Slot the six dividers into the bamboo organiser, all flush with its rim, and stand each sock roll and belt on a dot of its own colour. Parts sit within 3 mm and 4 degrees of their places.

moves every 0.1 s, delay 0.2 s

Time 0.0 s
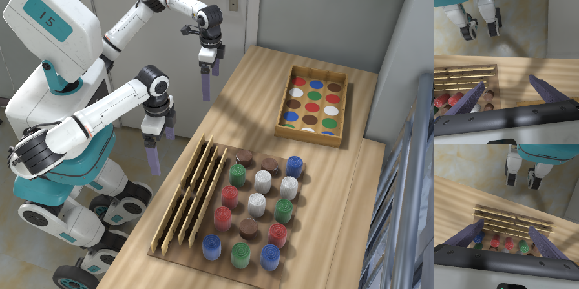C547 R462725452500600500522500597128e403671407 L496732537500600500522500597128e448678594

hold
R500498500 L500498500
R500494500e500494500 L500494500e500494500
R500488500e500487500 L500488500e500487500
R500482500e500482500 L500482500e500482500
R500478500e500480500 L500478500e500480499
R500475500e500479501 L500475500e500478499
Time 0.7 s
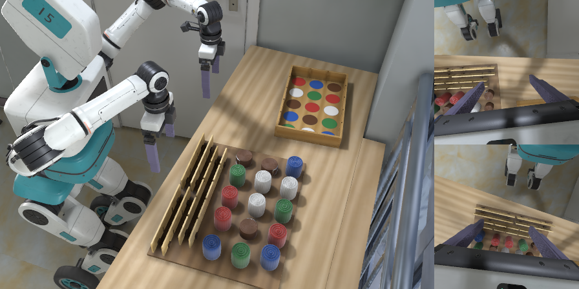C547 R462721452500600500522500597128e403668407 L496728537500600500522500597128e448675594

R500475500e500479501 L500476500e500478499
R500478500e500479501 L500478500e500479500
R500481500e500479500 L500480500e500480500
R500481500e500480500 L500480500e500480500
R500481500e500480500 L500481500e500481500
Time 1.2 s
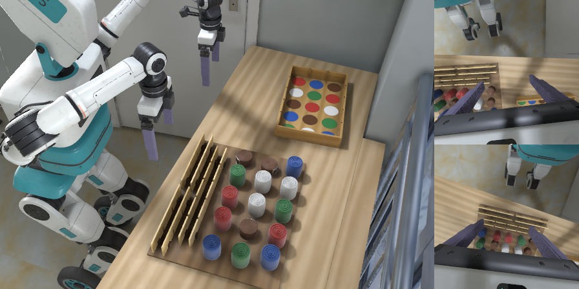C547 R462708452500600500523500597128e403656407 L496715537500600500522500597128e448663593

R500481500e500480500 L500481500e500480500
R500480500e500480500 L500481500e500480500
R500480500e500480500 L500480500e500480500
R500481500e500481500 L500480500e500480500
R500482500e500481499 L500482500e500481501
